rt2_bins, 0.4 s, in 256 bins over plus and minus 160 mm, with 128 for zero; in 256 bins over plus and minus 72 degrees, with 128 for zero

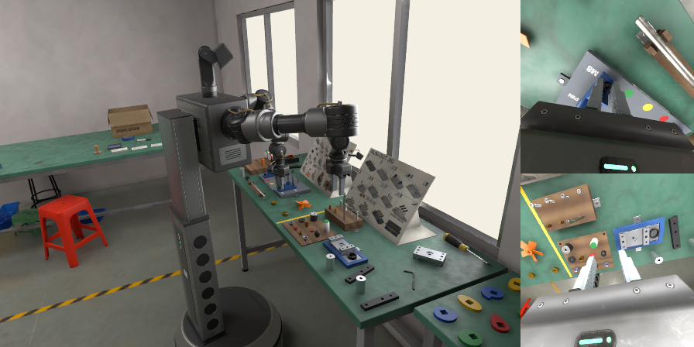R 364 -432 217, 0 0 -100, -17 -98 0, 41. L 420 77 44, 2 -1 -100, -25 97 -1, 16. Base. Camera -527 -1410 810, 46 81 -36, 86 -51 -7

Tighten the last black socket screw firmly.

0 128 128 128 128 128 128 160 127 128 144 128 128 128 218 128 128 128
